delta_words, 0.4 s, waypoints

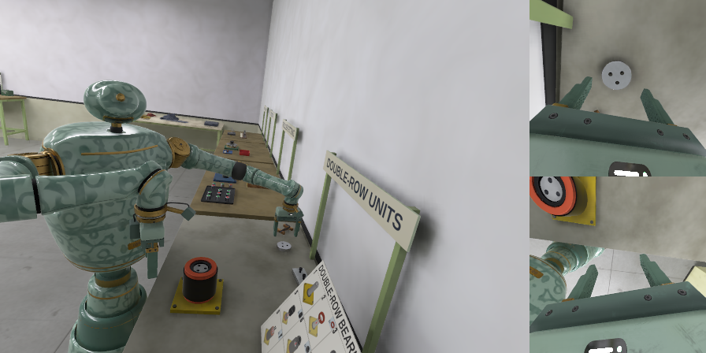R -225 425 568, 0 100 0, 43 0 -90, 75. L 169 590 1090, 0 100 -1, -98 0 -18, 87. Base. Camera 667, 4 29 96, 99 -13 0

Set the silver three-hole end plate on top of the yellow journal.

L right 4 down 54 B500500500
